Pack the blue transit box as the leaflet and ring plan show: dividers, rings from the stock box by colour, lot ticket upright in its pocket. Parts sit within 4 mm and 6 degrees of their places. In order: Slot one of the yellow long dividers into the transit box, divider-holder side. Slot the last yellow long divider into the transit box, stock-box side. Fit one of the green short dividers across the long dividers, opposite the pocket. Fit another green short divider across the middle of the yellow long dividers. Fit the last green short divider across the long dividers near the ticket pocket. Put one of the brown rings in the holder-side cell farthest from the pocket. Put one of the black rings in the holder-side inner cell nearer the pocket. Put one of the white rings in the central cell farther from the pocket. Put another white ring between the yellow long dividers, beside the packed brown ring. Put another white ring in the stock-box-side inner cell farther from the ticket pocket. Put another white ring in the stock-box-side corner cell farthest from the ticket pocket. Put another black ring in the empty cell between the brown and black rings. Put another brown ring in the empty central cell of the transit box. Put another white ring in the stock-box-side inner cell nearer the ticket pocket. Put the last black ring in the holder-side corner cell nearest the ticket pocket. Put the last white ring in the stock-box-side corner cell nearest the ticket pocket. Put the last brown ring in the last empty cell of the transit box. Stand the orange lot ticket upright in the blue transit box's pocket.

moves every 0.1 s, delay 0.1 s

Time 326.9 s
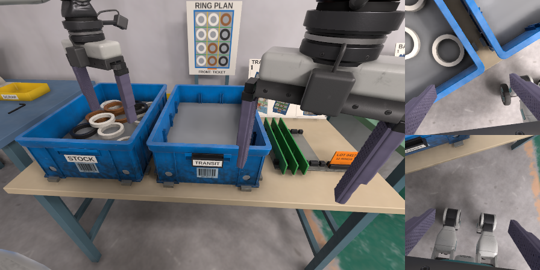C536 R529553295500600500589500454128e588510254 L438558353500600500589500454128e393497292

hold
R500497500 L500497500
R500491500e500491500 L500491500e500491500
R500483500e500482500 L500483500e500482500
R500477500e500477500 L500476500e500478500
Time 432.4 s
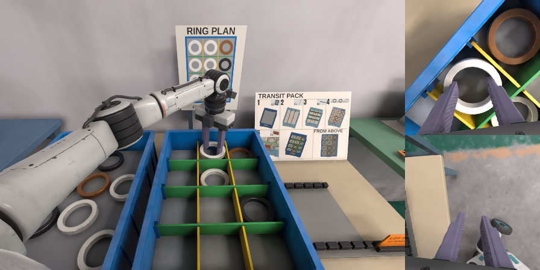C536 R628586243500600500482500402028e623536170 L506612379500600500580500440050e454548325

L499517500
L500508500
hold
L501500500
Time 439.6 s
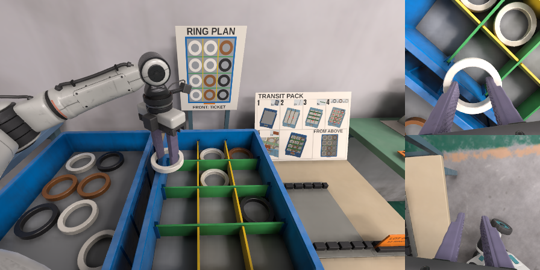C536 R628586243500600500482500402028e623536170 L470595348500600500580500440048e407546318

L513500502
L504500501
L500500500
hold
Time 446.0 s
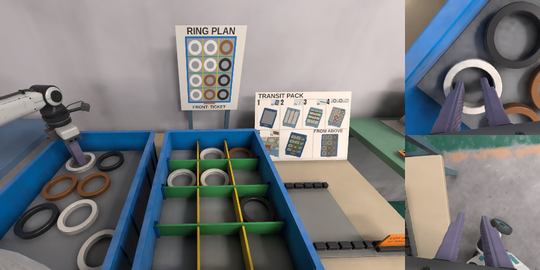C536 R628586243500600500482500402028e623536170 L383620370500600500580500440029e380544296

L500500500500500500523
hold
hold
hold
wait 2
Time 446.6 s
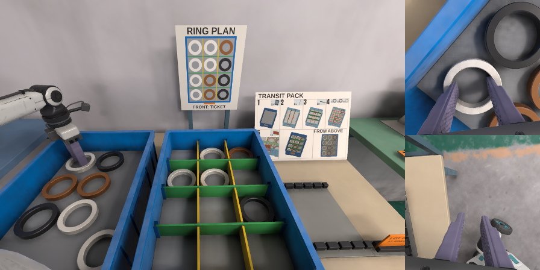C536 R628586243500600500482500402028e623536170 L383620370500600500580500440050e380544296

L501495500
L503485500
L512478501
L525478502e501494504
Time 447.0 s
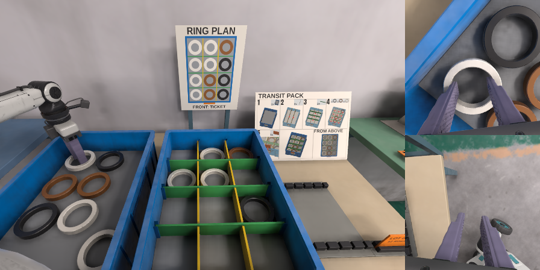C536 R628586243500600500482500402028e623536170 L383617370500600500580500440050e380543296

L538480503
L545479504
L547479503
L547478504
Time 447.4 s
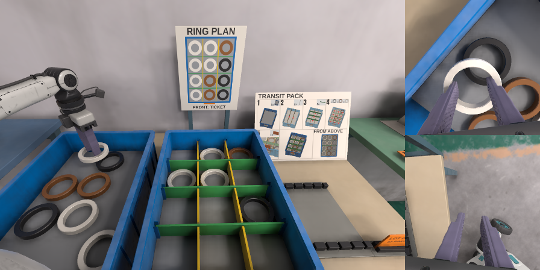C536 R628586243500600500482500402028e623536170 L401607372500600500580500440050e382542298

L547479503
L549480504
L550483504
L550486504
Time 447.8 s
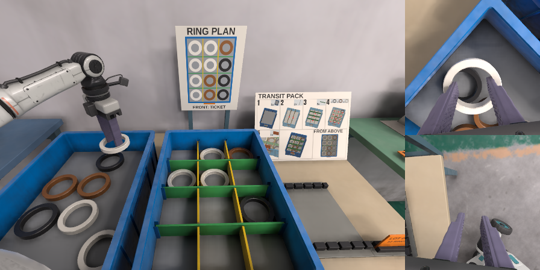C536 R628586243500600500482500402028e623536170 L422598374500600500580500440050e389543306

L550489503
L551492503
L552495504e532498520
L552498504e533497518
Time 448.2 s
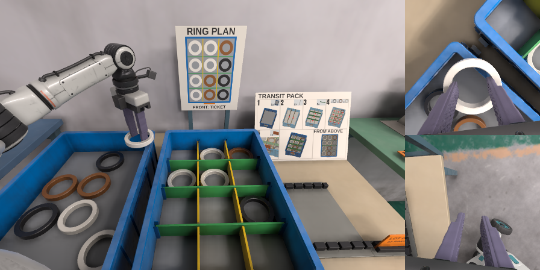C536 R628586243500600500482500402028e623536170 L444594375500600500580500440050e401544315

L552499504
L552500503
L549500503
L543501503
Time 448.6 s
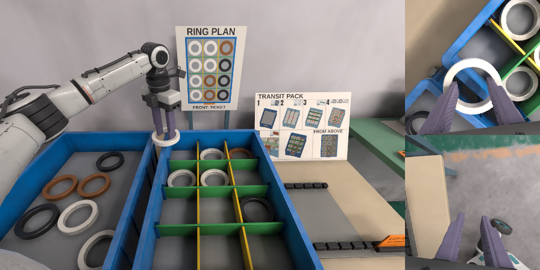C536 R628586243500600500482500402028e623536170 L464594377500600499580500440050e416543322

L531507503
L517518502
L506525501
L502525500
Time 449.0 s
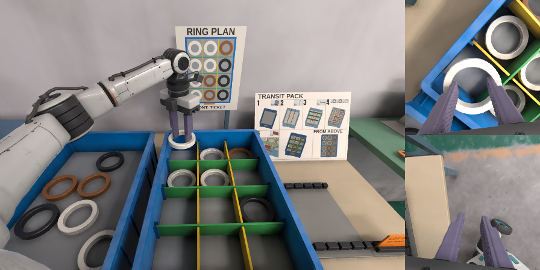C536 R628586243500600500482500402028e623536170 L478599378500600499580500440050e428545325

L500517499
L500508499
L500501500
hold
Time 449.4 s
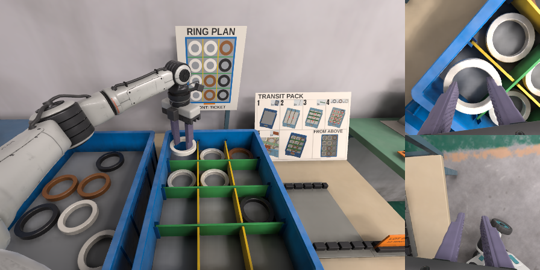C536 R628586243500600500482500402028e623536170 L479606378500600499580500440050e427548325

hold
L500508500
L500517500
L499526499e498507499
L499528499
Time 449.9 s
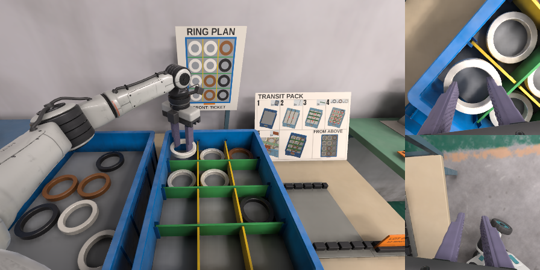C536 R628586243500600500482500402028e623536170 L479608378500600499580500440050e427550324

L499525499
L500517500
L500509500
hold
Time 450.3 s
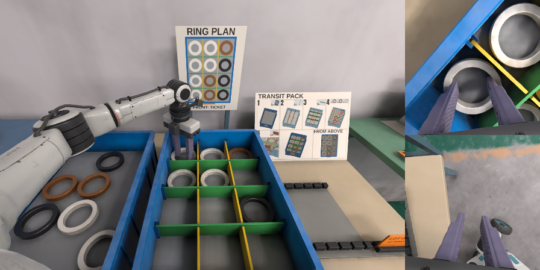C536 R628586243500600500482500402028e623536170 L478619377500600499580500440050e427553324

hold
L500499500500500500490
L500499500500500500490
L501500500500500500490
L501500500500500500490
